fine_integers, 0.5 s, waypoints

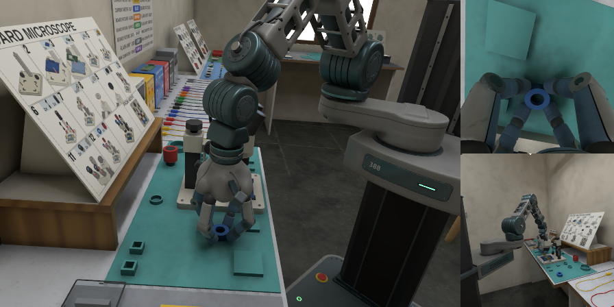R 511 -159 802, 0 0 -100, 28 -96 0, 32, tips 0 -25 158, 26 0 158, 0 26 158, -26 0 158. Base. Camera 868 204 1215, -64 -63 -43, -72 69 7
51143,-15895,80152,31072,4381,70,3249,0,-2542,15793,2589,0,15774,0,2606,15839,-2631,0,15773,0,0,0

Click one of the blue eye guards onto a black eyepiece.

51122,-15857,80189,31083,4390,60,1478,0,-1183,15161,696,0,14854,0,535,14876,-657,0,14857,0,2,-1
